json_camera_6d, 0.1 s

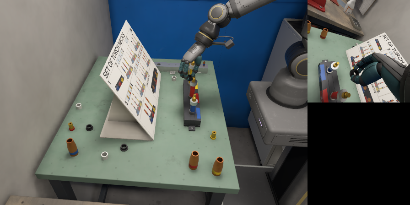R 127 -96 829, 0 76 65, -87 32 -38, 15, tips 13 25 104, 20 53 105, 5 53 105. Base. Camera 627, 0 -77 -64
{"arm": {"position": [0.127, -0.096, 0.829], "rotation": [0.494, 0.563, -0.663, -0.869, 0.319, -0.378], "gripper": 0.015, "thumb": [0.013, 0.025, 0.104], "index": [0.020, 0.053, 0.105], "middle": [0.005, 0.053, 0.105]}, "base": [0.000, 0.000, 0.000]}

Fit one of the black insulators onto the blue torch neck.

{"arm": {"position": [0.142, -0.066, 0.801], "rotation": [0.432, 0.584, -0.687, -0.902, 0.279, -0.330], "gripper": 0.000, "thumb": [0.013, 0.032, 0.102], "index": [0.019, 0.049, 0.104], "middle": [0.005, 0.049, 0.103]}, "base": [0.000, 0.000, 0.000]}
